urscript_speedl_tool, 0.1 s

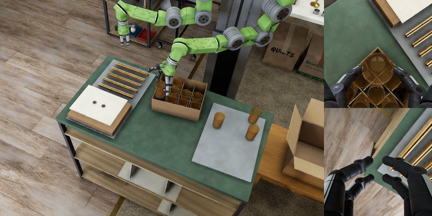R -195 1335 1544, 0 100 0, 20 0 -98, 15, tips 19 -15 146, 18 15 147, -18 15 146, -18 -15 147. L 27 1277 1139, -40 89 -22, -49 0 87, 126, tips 18 98 131, 18 -104 128, -18 -33 148, -18 34 148. Base. Camera 1482, 3 79 61, 100 -3 0

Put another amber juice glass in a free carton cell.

speedl(in_tool([0.000, 0.000, 0.000, 0.00, 0.00, 0.00]), a=5) # right
rq_move(226) # right
set_thumb([0.000, 0.000, 0.000]) # right
set_index([0.000, 0.000, 0.000]) # right
set_middle([0.000, 0.000, 0.000]) # right
set_ring([0.000, 0.000, 0.000]) # right
speedl(in_tool([-0.060, 0.000, 0.120, -0.01, -0.02, 0.02]), a=5) # left
rq_move(0) # left
set_thumb([0.000, 0.000, 0.000]) # left
set_index([0.000, 0.000, 0.000]) # left
set_middle([0.000, 0.000, 0.000]) # left
set_ring([0.000, 0.000, 0.000]) # left
set_base([0.000, 0.000, 0.00])
